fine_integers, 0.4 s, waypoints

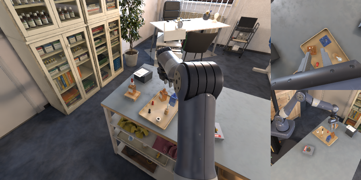R 660 -4 172, 19 -27 -94, -79 -61 1, 31. Base. Camera 25 159 666, 75 5 -66, 7 -100 0
65985,-405,17184,26483,-12995,4435,3090,0,0,0

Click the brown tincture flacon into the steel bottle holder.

67448,2355,14145,26149,-13515,4446,6990,6,6,0
